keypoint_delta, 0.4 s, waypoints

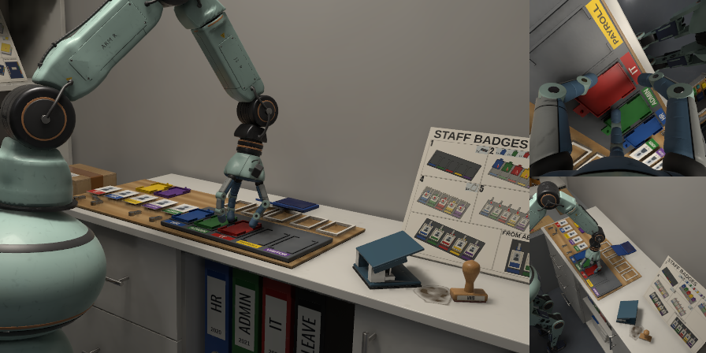R -58 423 1374, -18 96 -23, -96 -13 23, 70, tips 0 -41 147, 35 20 147, -43 21 147. Base. Camera 477, 0 23 97, 100 -2 0

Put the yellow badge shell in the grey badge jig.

R480470529496500503504500501t500500500i500500500m507500500 B500500500
